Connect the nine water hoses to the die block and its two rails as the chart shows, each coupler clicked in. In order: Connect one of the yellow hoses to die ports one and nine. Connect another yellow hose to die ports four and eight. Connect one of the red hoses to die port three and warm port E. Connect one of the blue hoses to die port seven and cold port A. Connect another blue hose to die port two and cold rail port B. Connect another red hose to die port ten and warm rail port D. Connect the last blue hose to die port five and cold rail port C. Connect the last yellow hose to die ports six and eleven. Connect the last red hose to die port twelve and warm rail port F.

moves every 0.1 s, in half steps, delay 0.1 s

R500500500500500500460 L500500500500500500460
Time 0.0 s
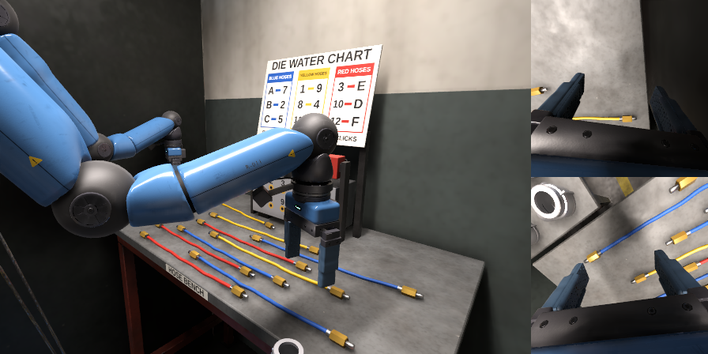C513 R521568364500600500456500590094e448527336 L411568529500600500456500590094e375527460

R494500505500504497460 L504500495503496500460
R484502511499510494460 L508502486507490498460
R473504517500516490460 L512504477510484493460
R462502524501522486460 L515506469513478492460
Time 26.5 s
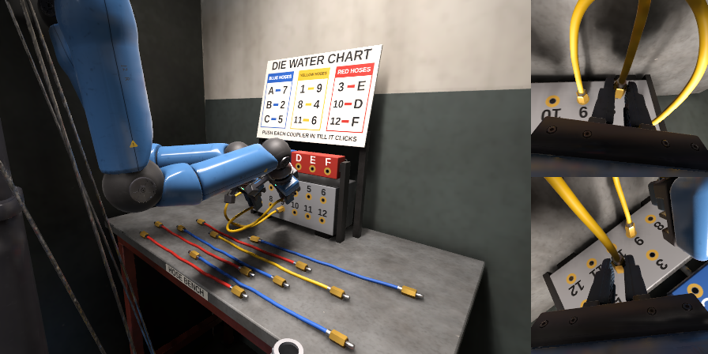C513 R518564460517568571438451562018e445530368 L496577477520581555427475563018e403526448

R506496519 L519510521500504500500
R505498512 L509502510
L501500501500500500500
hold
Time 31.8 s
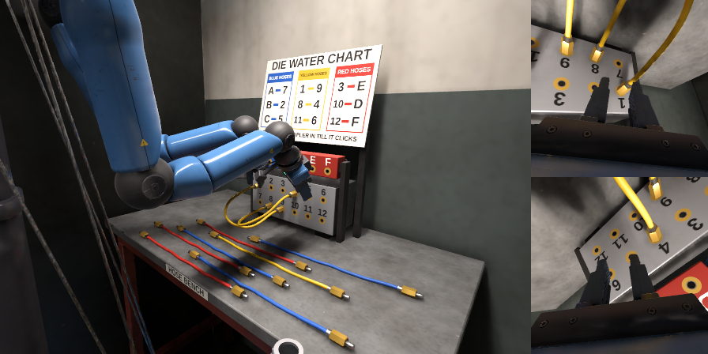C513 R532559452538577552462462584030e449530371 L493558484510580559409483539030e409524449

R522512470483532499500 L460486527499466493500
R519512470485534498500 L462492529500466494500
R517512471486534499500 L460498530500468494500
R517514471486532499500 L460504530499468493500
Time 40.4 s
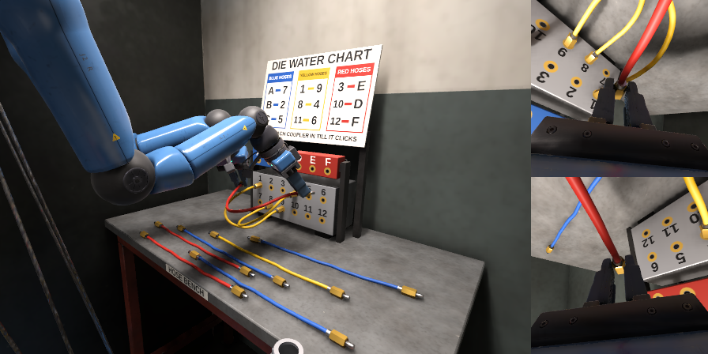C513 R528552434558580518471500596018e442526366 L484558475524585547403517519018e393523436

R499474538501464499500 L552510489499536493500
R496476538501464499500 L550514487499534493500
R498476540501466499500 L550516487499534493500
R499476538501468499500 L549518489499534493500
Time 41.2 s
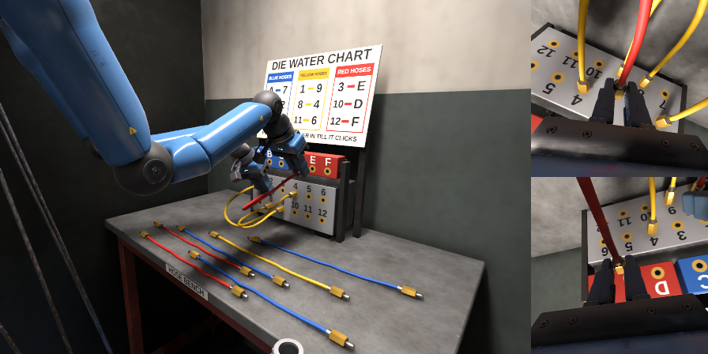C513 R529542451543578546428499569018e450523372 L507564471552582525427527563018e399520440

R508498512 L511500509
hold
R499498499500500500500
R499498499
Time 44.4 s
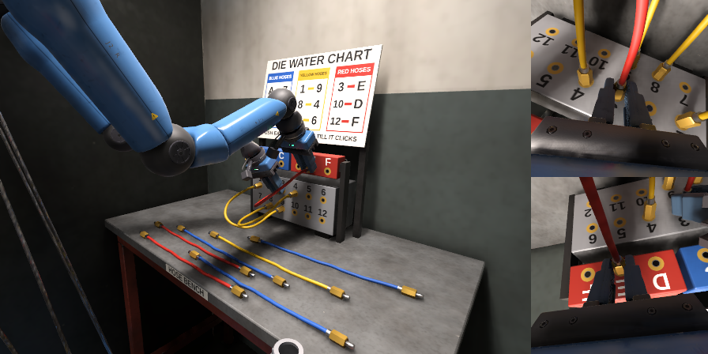C513 R535541459540580545426499568018e457517379 L514564478552582524429527565018e406515444

R499500499 L499500501
R496500498 L496500498
hold
hold
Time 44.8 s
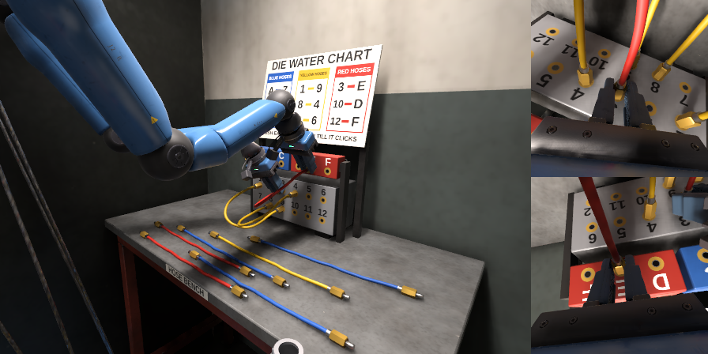C513 R535541459542578546426500568018e456518378 L514564478553582524429527565018e406516444

R496500498500500500512 L496500498500500500512
hold
L496500498
hold
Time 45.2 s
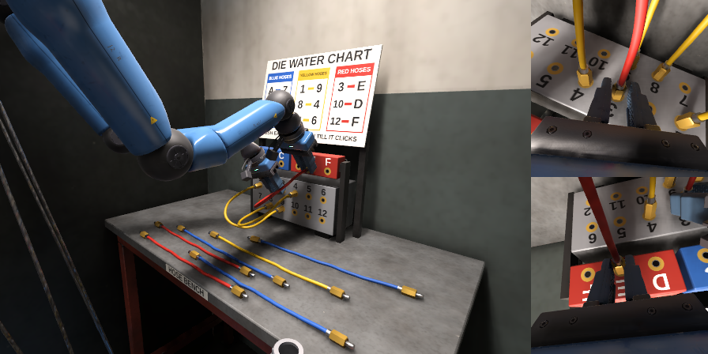C513 R535542459542578546426500568025e456518378 L514564477553582524429527565030e405516443

R497494497 L496496498
R491482490 L488482495
R484468479 L478466490
R486464467501508499500 L467462490501492501500
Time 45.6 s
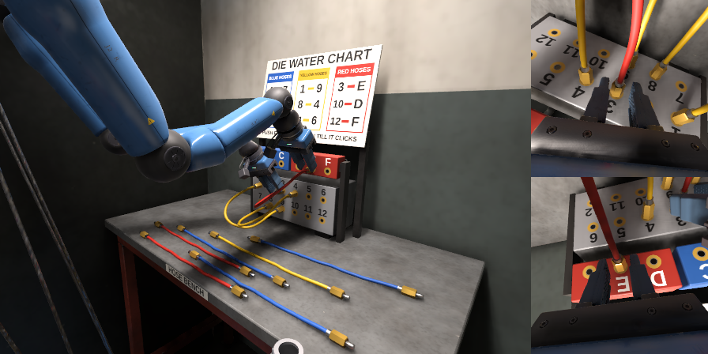C513 R533539457542578546426500568030e455519377 L512562477553582524429527565030e404517443

R493466453501516499500 L457468490501484504500
R502480439500522497500 L451478490501476504500
R510496430500528497500 L448490490501470504500
R514514426500534497500 L447502488501466507500
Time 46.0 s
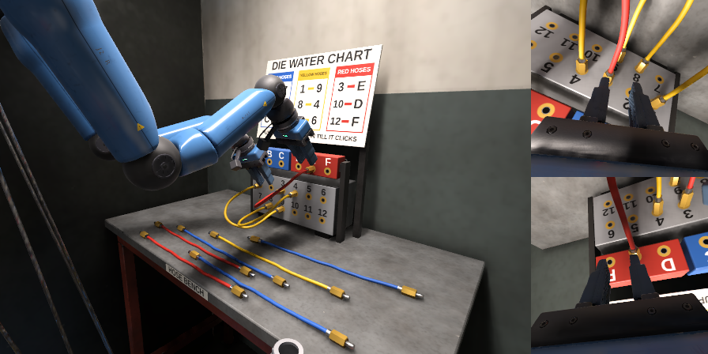C513 R532533446549577541436500577030e452522373 L502556474547583531420525554030e398520440

R516524424500534497500 L447508488500464508500
R513530421499534499500 L447514483500464508500
R512534420499536499500 L449516479501464507500
R509538420500536497500 L452520476501464507500
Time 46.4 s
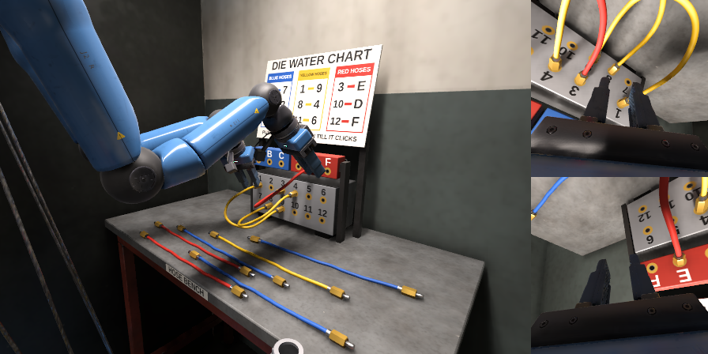C513 R536539428559576526458501591030e446525366 L490558471532585542407520530030e394523436

R507540418500536497500 L453522472500464508500
R507544418499536499500 L455526465498464507500
R506546417499536499500 L460530461498464507500
R505548415500536497500 L461532457498464507500
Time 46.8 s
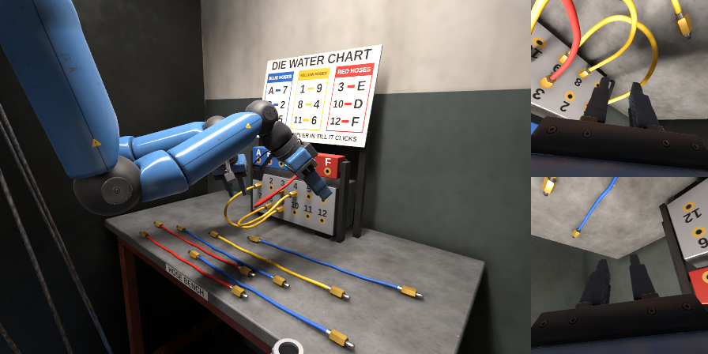C513 R537548410565575509485501599030e440528359 L480563464515586548401515503030e392524433

R503548417500536497500 L465534451498464507500
R499550415499536499500 L466534450498464507500
R498548416499536499500 L466532447497466505500
R496550415499538499500 L468534443497464505500
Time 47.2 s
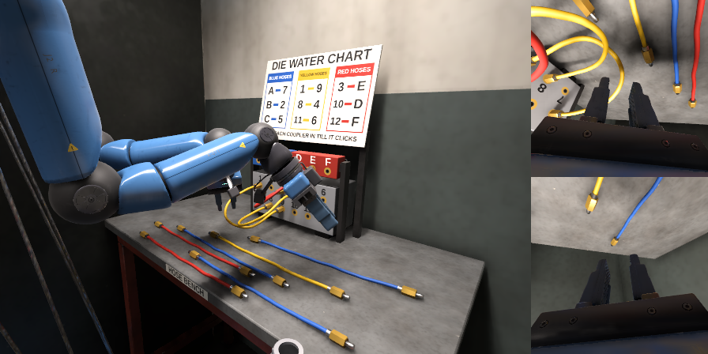C513 R538559391566574491513501599030e434529353 L472571454497587549404510476030e394523429

R495550416499538496500 L469534442498464507500
R495550416499536496500 L469532439498464507500
R492550416500536497500 L470530436498464507500
R489550419500536497500 L468528434498466507500
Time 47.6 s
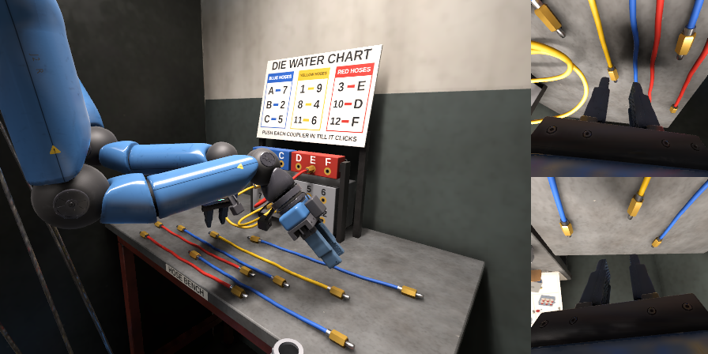C513 R537571373562573472540501592030e431530350 L465578440480587545413506450030e397521426

R487548423497534497500 L468524437498466507500
R488542433497530497500 L471518446498470507500
R489534446500526497500 L477512453500474506500
R492524461499518499500 L482508465500482506500
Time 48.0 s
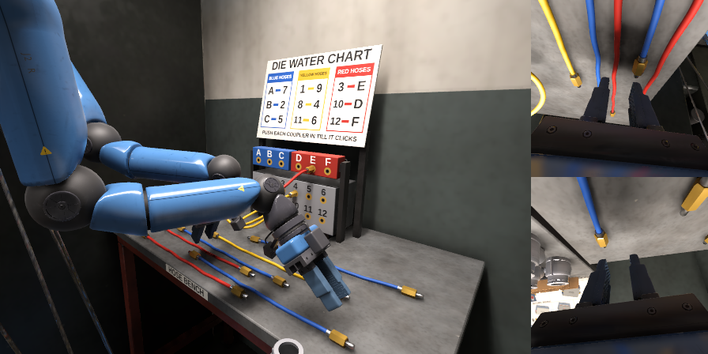C513 R534581356555571457561500579030e430530349 L458583427465586538428501431030e401518422

R494514476499512499500 L487504477498488504500
R496506487 L494502490
L497502497
hold
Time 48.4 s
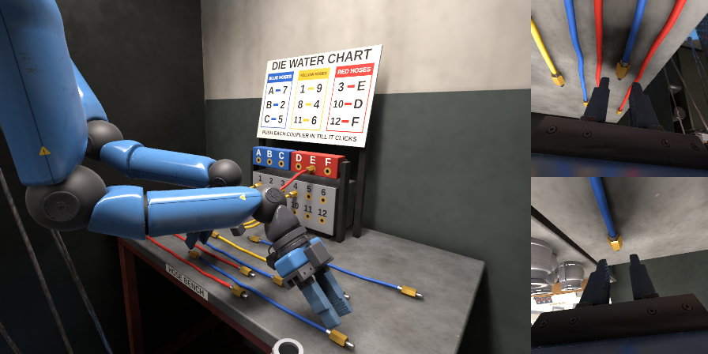C513 R534584352552571452567500574030e430530349 L456584423460585535433500425030e403517420

hold
R500514503 L503514500
R498530504500502500500 L503530500500502500500
R499532501 L503532500
R500528500 L503528500
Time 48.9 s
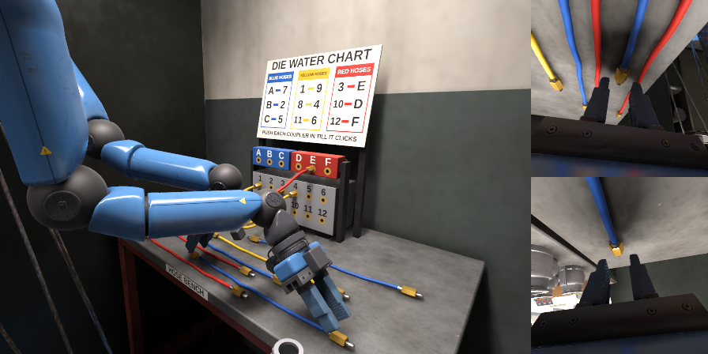C513 R533587352552571452568500574030e431530349 L456588423460585535433499426030e405516420

R500522500 L501522499
R500514500 L499514499
R499506501 L500506500
L500502500
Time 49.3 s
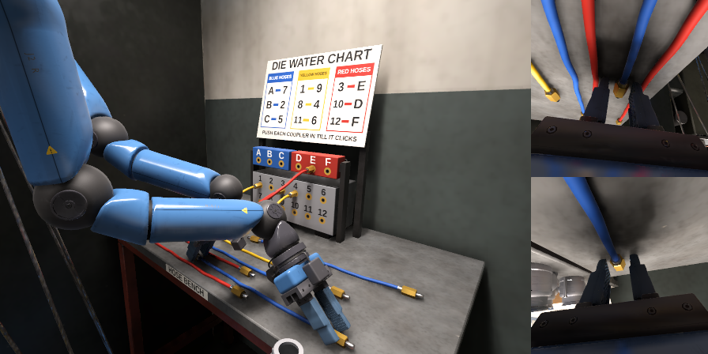C513 R533592352552571452568500573030e432530350 L457593423460585535433499426030e407515419

hold
R500500500500500500470 L500500500500500500470
hold
hold
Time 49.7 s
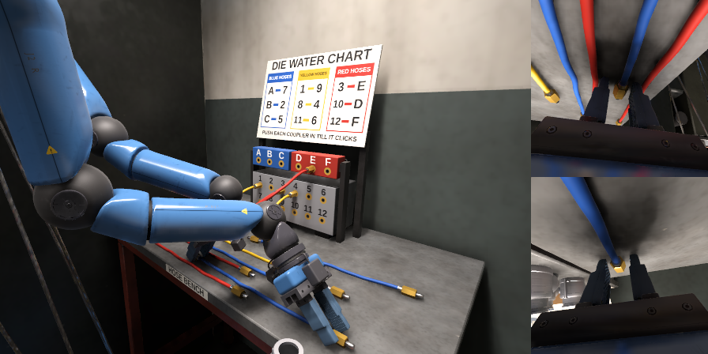C513 R533593352552571452568500573030e432530350 L457593423460585535433499426030e407515419

hold
hold
hold
hold
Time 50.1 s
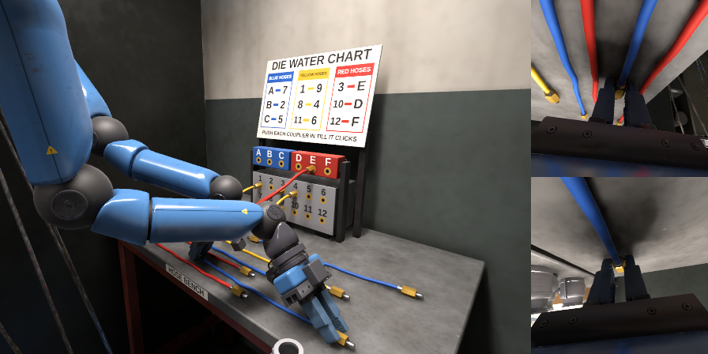C513 R533593352552571452568500573018e432530350 L457593423461585535433499426018e407515419

hold
R499480499 L499478499
R499460501500498500500 L500460503
R491450516501494501500 L502460514500506494500
R484448536501488501500 L504468531501512489500
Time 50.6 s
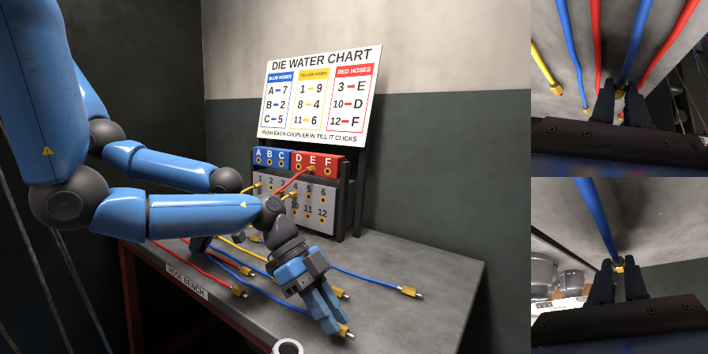C513 R533587353553571453567500574018e431530349 L457588423462585535432500427018e405516420

R474446558500480500500 L503476551501518483500
R467444575499472501500 L500482567501524480500
R464444583499470501500 L497486575503528479500
R464446589500468500500 L494492578503528479500
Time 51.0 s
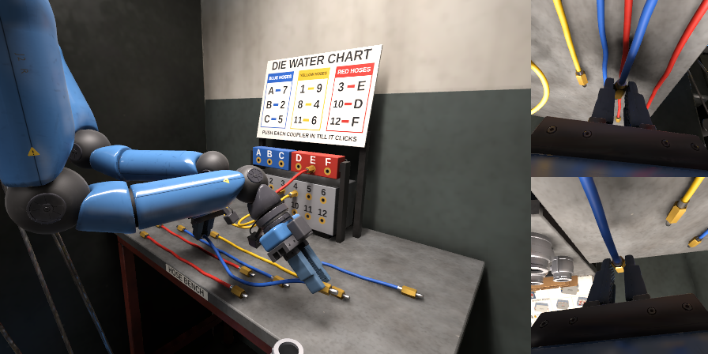C513 R527575366559571462553501585018e425530347 L458583435479589540422510438018e393523424

R462450590500468500500 L493496576503526479500
R462452590501468501500 L496498573504526478500
R464456591501468501500 L497498572504528478500
R462456593500466500500 L499498571504528480500
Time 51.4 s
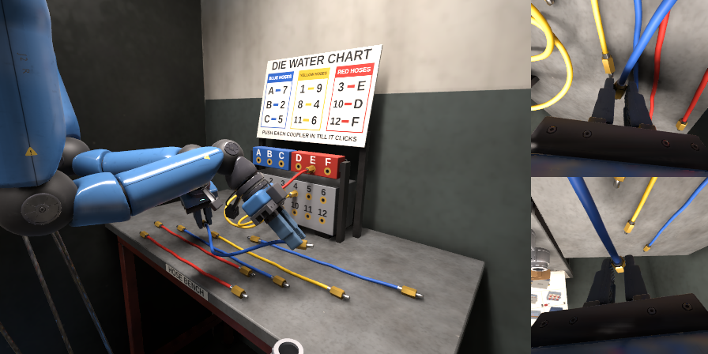C513 R518564386566572478531500595018e422530344 L456582452503590543414524455018e377528430

R462458596500466500500 L500498569503526479500
R460460597500468500500 L503500567504526478500
R462462598500468500500 L508500563504526478500
R463462600500468500500 L514498560503528476500
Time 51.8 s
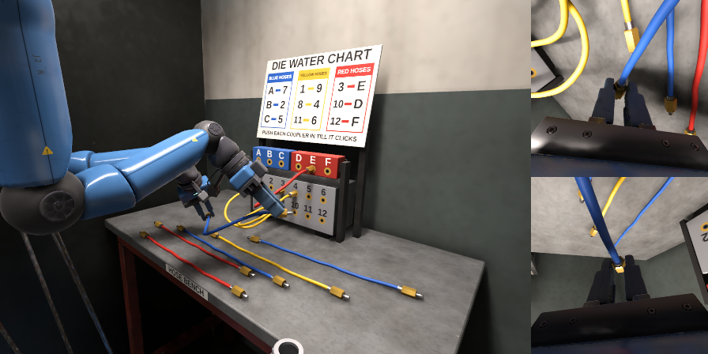C513 R510555407570571495507501600018e424530346 L457582467526587542412539474018e363530432

R463466600500468500500 L520498555501528475500
R464470601501468499500 L524498551503528476500
R466474603503466500500 L527498545503528476500
R466476603501466501500 L530498543501528475500
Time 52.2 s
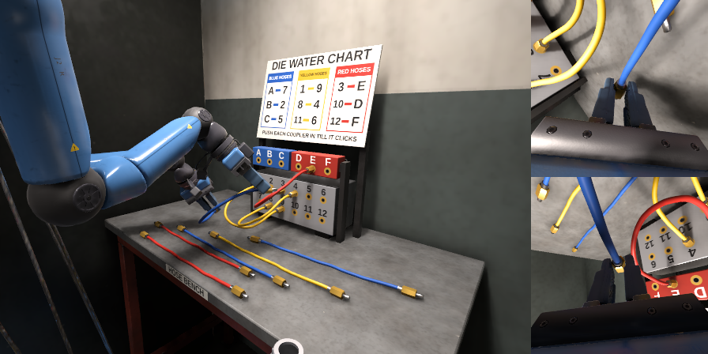C513 R500547433569571515479501598018e428530355 L462581481553578534418557496018e357530431

R467480602500468500500 L535496539500528476500
R470484602501468499500 L538496533500528476500
R473488599503468500500 L540496526503528476500
R475488598501470501500 L541496522503528476500
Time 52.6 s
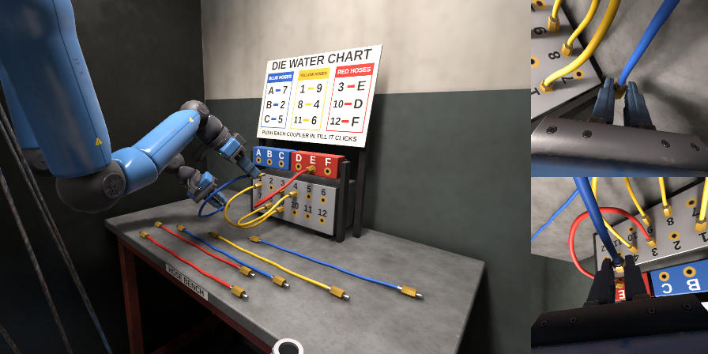C513 R494543452565571529458501591018e430529363 L469580487570568523429570511018e360530432

R475490598500470500500 L542496517500528476500
R476492594501470499500 L542496511500528476500
R479494591501470499500 L544498504501528477500
R482494585500472500500 L546498497500528479500
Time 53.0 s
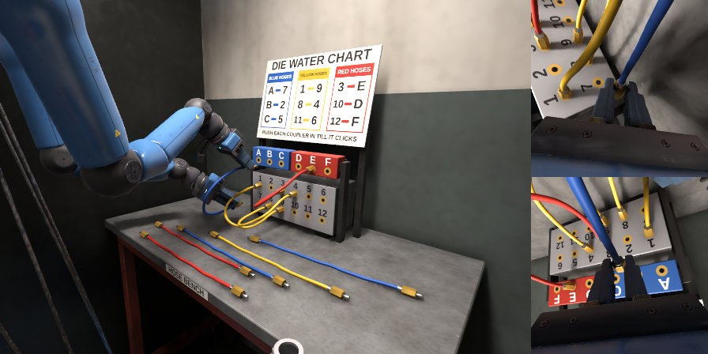C513 R489542474557570543439501579018e433525375 L478580491584553507447581525018e367530438

R489496574501476501500 L543500488500524482500
R497498559503482500500 L538500485499520487500
R503498540501490499500 L530500492499512493500
R510498523500496500500 L521498503499506496500
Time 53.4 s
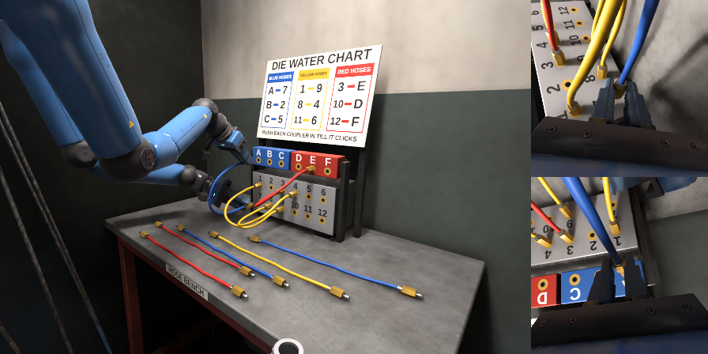C513 R487541489549570552427500568018e435521384 L488580489590543492462587532018e376527446

R508498512 L511498503
hold
hold
hold
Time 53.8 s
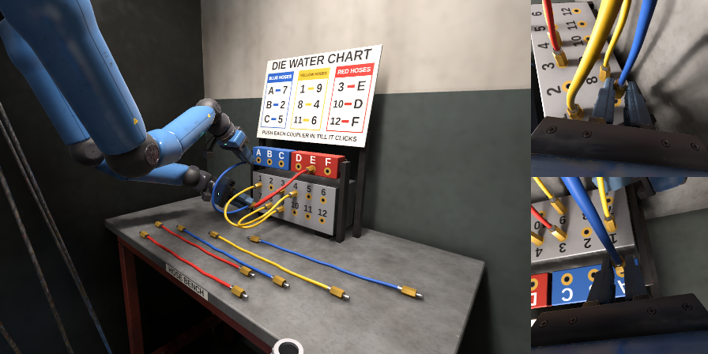C513 R488541492548570552426500567018e437520387 L490580490590542490463587532018e379526448

hold
R508500506 L506500510
R515500514500498500500 L513500518501502499500
R517500517 L516500518
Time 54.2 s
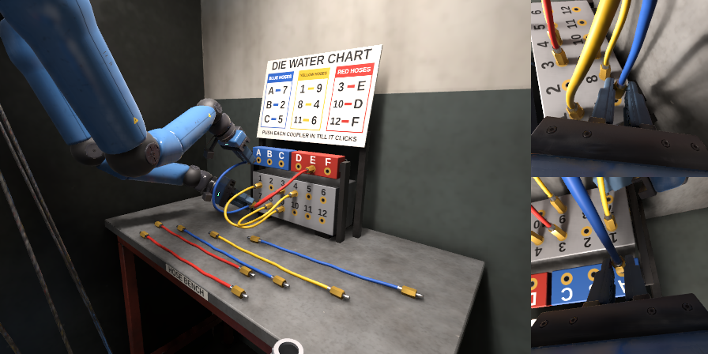C513 R490541493548570553426500567018e438519389 L491580491591541490464587533018e381525450

R515500516 L513502515
R512498513 L511500512
R509498510 L508500512
R509498510 L508500509
